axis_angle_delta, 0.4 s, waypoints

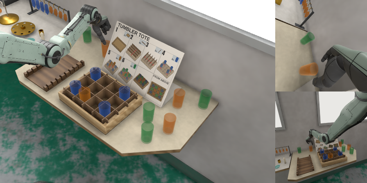R 824 205 146, 21 -25 -94, 76 65 -1, 47, tips 20 11 149, 19 101 150, 8 53 90, -13 48 80. Base. Camera -168 -810 1160, 55 43 -72, 64 -77 3

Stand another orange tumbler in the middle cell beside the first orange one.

position: 1.1 0.1 -1.7; rotation: -0.34 -0.94 -0.06 0.9; gripper: 4.6; thumb: 0.0 0.0 0.0; index: 0.0 0.0 0.0; middle: 0.0 0.0 0.0; ring: 0.0 0.0 -0.1
base: 0.0 0.0 0.0
